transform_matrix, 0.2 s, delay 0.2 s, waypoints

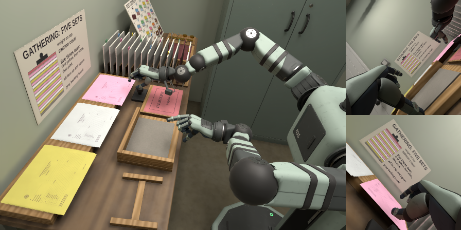R 733 -219 84, 65 0 -76, 76 1 65, 16, tips 13 19 105, 13 59 105, 5 36 63, -8 34 56. L 523 11 81, 77 1 -64, -64 0 -77, 60, tips 13 11 103, 13 -89 104, 5 -36 64, -8 -33 57. Base. Camera 513 591 610, 4 -78 -63, -98 -14 11
right matrix: -0.008 0.763 0.646 0.733 1.000 0.008 0.002 -0.219 -0.004 0.646 -0.763 0.084; gripper: 0.016; thumb: 0.013 0.019 0.105; index: 0.013 0.059 0.105; middle: 0.005 0.036 0.063; ring: -0.008 0.034 0.056
left matrix: 0.007 -0.643 0.766 0.523 -1.000 -0.003 0.006 0.011 -0.001 -0.766 -0.643 0.081; gripper: 0.060; thumb: 0.013 0.011 0.103; index: 0.013 -0.089 0.104; middle: 0.005 -0.036 0.064; ring: -0.008 -0.033 0.057
base: 0.000 0.000 0.000

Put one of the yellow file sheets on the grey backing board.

right thumb: 0.012 0.019 0.105; middle: 0.005 0.037 0.062
left matrix: 0.007 -0.643 0.766 0.530 -1.000 -0.003 0.006 0.023 -0.002 -0.766 -0.643 0.092; gripper: 0.050; thumb: 0.013 0.002 0.105; index: 0.013 -0.079 0.106; middle: 0.005 -0.036 0.062; ring: -0.008 -0.034 0.056
